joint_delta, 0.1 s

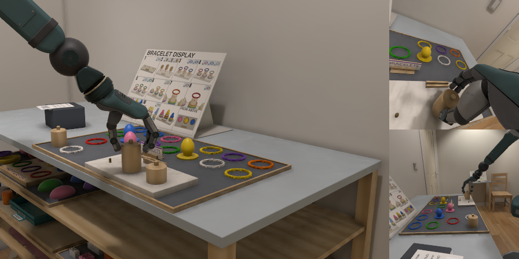R joints -15 0 135 6 18, 476 141 884, 0 20 -98, 100 2 0, 48, tips 15 15 124, 23 78 126, 7 78 125. Torso joints 488. Base. Camera 551 -781 1135, 7 97 -23, 100 -7 0

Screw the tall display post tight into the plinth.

R494505485518421499t500500500i500500500m500500500 B500500500
